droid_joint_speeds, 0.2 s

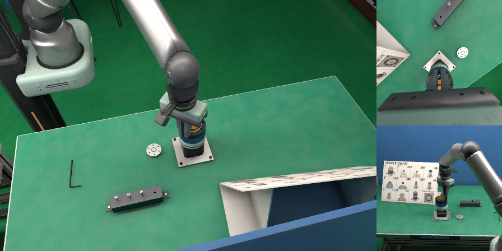R joints 38 40 -23 87 18 56 64, 386 -467 146, 0 0 -100, -76 65 0, 7. Torso joints 522. Camera 291 -962 827, 13 60 -79, 97 -23 -2

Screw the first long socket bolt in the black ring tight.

[-0.34, 0.07, -0.51, 0.07, 0.40, 0.05, 1.88, 1.00, 0.000]
